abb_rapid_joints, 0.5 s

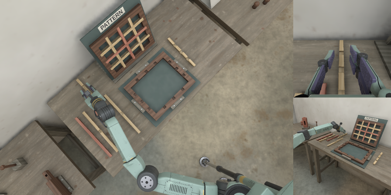R joints -42 81 76 59 124 43 -23, 1075 147 78, 84 -1 -54, -1 -100 0, 38. Torso joints 621. Base. Camera 655 91 1162, 14 -14 -98, -70 -72 0
MoveAbsJ [-41.7,81.2,75.6,59.4,123.8,43.0,-22.5], vmax, fine, tool0;
g_MoveTo 37.7;
Set_torso [620.7];
Set_base [0.0,0.0,0.0];

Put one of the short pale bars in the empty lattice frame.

MoveAbsJ [-40.7,78.4,76.8,57.1,126.1,39.9,-23.1], vmax, fine, tool0;
g_MoveTo 27.8;
Set_base [-0.1,0.2,0.0];
